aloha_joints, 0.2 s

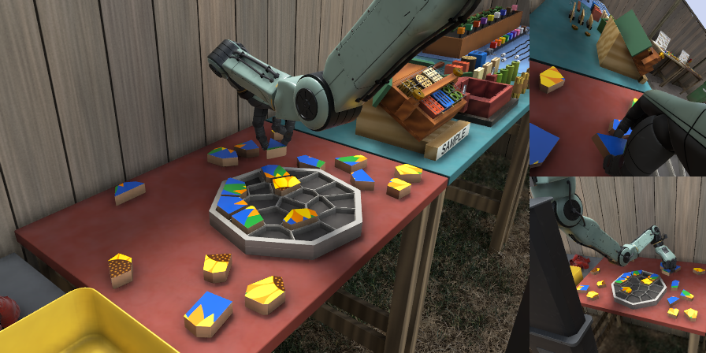R joints 17 34 62 -36 -106 103, 601 -288 77, 0 -1 -100, -60 -80 0, 18, tips 19 29 149, 20 79 150, 9 54 76, -13 52 68. Torso joints 757. Base. Camera -101 667 606, 54 -70 -47, -79 -61 0
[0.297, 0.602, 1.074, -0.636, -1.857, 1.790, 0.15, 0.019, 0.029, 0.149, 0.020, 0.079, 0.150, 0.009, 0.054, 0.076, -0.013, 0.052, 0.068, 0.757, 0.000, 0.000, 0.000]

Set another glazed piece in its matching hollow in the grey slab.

[0.296, 0.610, 1.061, -0.632, -1.867, 1.806, 0.02, 0.021, 0.048, 0.144, 0.023, 0.063, 0.145, 0.009, 0.053, 0.077, -0.013, 0.052, 0.068, 0.757, 0.000, 0.000, 0.000]
